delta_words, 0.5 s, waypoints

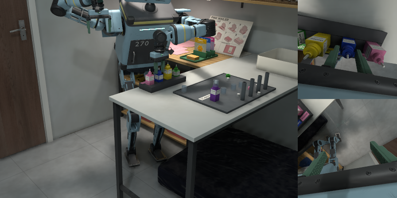R -287 397 1931, 0 100 0, -95 0 -32, 110. L 64 635 1905, 0 100 0, -77 0 -63, 41. Base. Camera 736, 0 40 92, 100 0 0

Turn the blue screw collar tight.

R right 0 tipaway 0 L left 1 ccw 49 close 16 B500500500
